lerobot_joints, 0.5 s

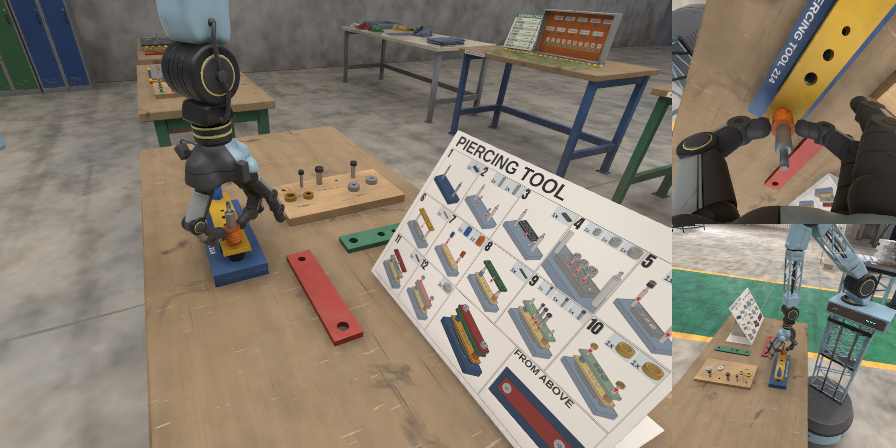R joints 33 47 -1 137 -1 -5 -4, 406 -233 86, 2 -2 -100, 87 -48 3, 28, tips 0 -28 157, 30 95 176, 0 23 160, -30 95 176. Torso joints 734. Base. Camera -144 -483 471, 84 9 -54, 11 -99 1
{"j1.pos": 33.2, "j2.pos": 46.6, "j3.pos": -0.6, "j4.pos": 136.7, "j5.pos": -0.6, "j6.pos": -4.8, "j7.pos": -4.0, "grip.pos": 19, "thumb_x.pos": 0.0, "thumb_y.pos": -28.0, "thumb_z.pos": 157.4, "index_x.pos": 30.3, "index_y.pos": 94.7, "index_z.pos": 175.7, "middle_x.pos": 0.0, "middle_y.pos": 23.5, "middle_z.pos": 160.4, "ring_x.pos": -30.3, "ring_y.pos": 95.3, "ring_z.pos": 175.9, "t1.pos": 733.7, "forward.pos": 0.0, "left.pos": 0.0, "turn_left.pos": 0.0}

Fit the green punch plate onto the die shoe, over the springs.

{"j1.pos": 33.1, "j2.pos": 41.7, "j3.pos": -0.6, "j4.pos": 137.9, "j5.pos": 0.1, "j6.pos": -1.3, "j7.pos": -3.2, "grip.pos": 37, "thumb_x.pos": 0.0, "thumb_y.pos": -40.1, "thumb_z.pos": 163.3, "index_x.pos": 30.3, "index_y.pos": 123.3, "index_z.pos": 158.2, "middle_x.pos": 0.0, "middle_y.pos": 38.6, "middle_z.pos": 166.5, "ring_x.pos": -30.3, "ring_y.pos": 122.1, "ring_z.pos": 159.3, "t1.pos": 733.9, "forward.pos": 0.1, "left.pos": 0.0, "turn_left.pos": 0.0}
